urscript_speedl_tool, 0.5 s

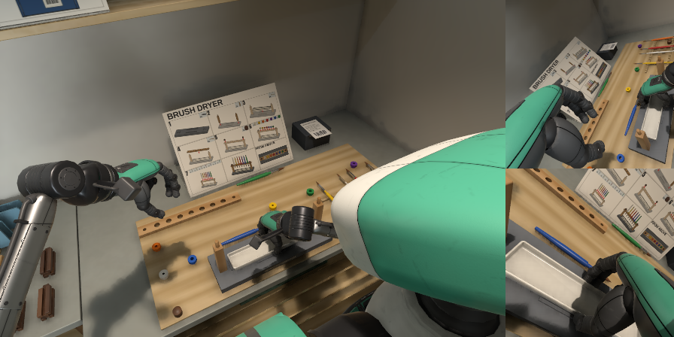R 17 714 490, -2 100 0, -44 -1 90, 44, tips 15 17 124, 24 76 125, 7 76 125, -10 42 56, -22 41 51. L -194 434 398, 21 97 10, -31 16 -94, 34, tips 15 -22 124, 23 -72 125, 6 -71 125, -10 -40 66, -21 -39 60. Base. Camera 763, -3 66 75, 100 5 0

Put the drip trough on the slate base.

speedl(in_tool([-0.001, 0.000, 0.006, 0.04, 0.01, 0.00]), a=5) # right
rq_move(176) # right
set_thumb([0.000, 0.000, 0.000]) # right
set_index([0.000, 0.000, 0.000]) # right
set_middle([0.000, 0.000, 0.000]) # right
set_ring([0.000, 0.000, 0.000]) # right
set_little([0.000, 0.000, 0.000]) # right
speedl(in_tool([0.000, 0.000, 0.000, 0.00, 0.00, 0.00]), a=5) # left
rq_move(165) # left
set_thumb([0.000, 0.000, 0.000]) # left
set_index([0.000, 0.000, 0.000]) # left
set_middle([0.000, 0.000, 0.000]) # left
set_ring([0.000, 0.000, 0.000]) # left
set_little([0.000, 0.000, 0.000]) # left
set_base([0.000, 0.000, 0.000])
